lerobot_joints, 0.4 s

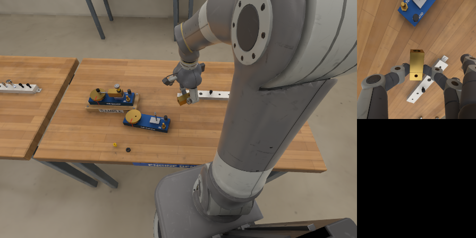R joints 16 4 12 126 -17 57 -28, 462 -33 139, 3 -1 -100, 98 18 3, 21, tips 0 -24 175, 30 100 174, 0 20 177, -30 95 176. Torso joints 745. Base. Camera 7 137 720, 51 -15 -85, -28 -96 0
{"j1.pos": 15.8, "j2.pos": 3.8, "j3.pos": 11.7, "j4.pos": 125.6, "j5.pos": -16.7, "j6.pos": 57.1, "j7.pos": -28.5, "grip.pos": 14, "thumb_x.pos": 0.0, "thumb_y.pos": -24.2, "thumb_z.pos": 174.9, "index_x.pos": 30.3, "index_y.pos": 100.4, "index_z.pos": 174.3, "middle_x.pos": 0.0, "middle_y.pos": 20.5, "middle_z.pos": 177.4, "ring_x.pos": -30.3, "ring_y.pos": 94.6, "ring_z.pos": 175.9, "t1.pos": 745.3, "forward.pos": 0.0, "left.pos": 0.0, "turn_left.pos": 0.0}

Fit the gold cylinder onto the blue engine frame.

{"j1.pos": 6.7, "j2.pos": 1.6, "j3.pos": 17.2, "j4.pos": 124.4, "j5.pos": -18.7, "j6.pos": 60.9, "j7.pos": 9.4, "grip.pos": 4, "thumb_x.pos": 0.0, "thumb_y.pos": -3.5, "thumb_z.pos": 166.3, "index_x.pos": 30.3, "index_y.pos": 100.7, "index_z.pos": 174.1, "middle_x.pos": 0.0, "middle_y.pos": -11.9, "middle_z.pos": 161.7, "ring_x.pos": -30.3, "ring_y.pos": 95.2, "ring_z.pos": 175.8, "t1.pos": 745.4, "forward.pos": 0.0, "left.pos": 0.0, "turn_left.pos": 0.0}
